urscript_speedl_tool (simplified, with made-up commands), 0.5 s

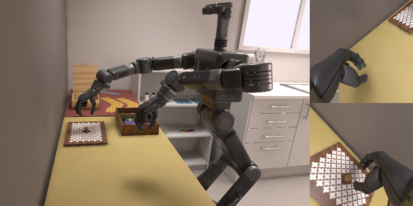R -342 465 1306, 0 100 0, -87 0 -49, 44, tips 15 17 124, 23 77 125, 6 76 125, -10 40 66, -21 39 60. L -7 384 962, 0 100 0, 97 0 25, 18, tips 15 -30 124, 24 -63 125, 7 -64 125, -10 -40 66, -21 -39 60. Base. Camera 587, 2 28 96, 100 -7 0

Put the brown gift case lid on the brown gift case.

right: speedl(in_tool([0.002, 0.001, 0.081, 0.00, 0.00, 0.00]), a=5)
right: rq_move(137)
right: set_thumb([0.000, 0.000, 0.000])
right: set_index([0.000, 0.000, 0.000])
right: set_middle([0.000, 0.000, 0.000])
right: set_ring([0.000, 0.000, 0.000])
right: set_little([0.000, 0.000, 0.000])
left: speedl(in_tool([-0.003, -0.001, 0.000, 0.00, 0.00, 0.00]), a=5)
left: rq_move(207)
left: set_thumb([0.000, 0.000, 0.000])
left: set_index([0.000, 0.000, 0.000])
left: set_middle([0.000, 0.000, 0.000])
left: set_ring([0.000, 0.000, 0.000])
left: set_little([0.000, 0.000, 0.000])
set_base([0.000, 0.000, 0.000])
